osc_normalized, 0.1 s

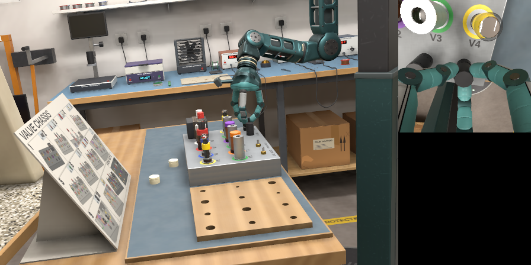R 225 278 98, 5 6 -100, 32 -95 -4, 18, tips 0 -18 152, 14 8 152, -15 9 152. Base. Camera -509 1491 452, 59 -77 -26, -81 -58 -10

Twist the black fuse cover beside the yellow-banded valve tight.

[0.000, 0.000, -0.002, 0.016, 0.018, -0.289, 0.96, 0.000, -0.029, 0.012, 0.036, 0.018, 0.023, -0.044, 0.025, 0.025, 0.000, 0.000, 0.000]
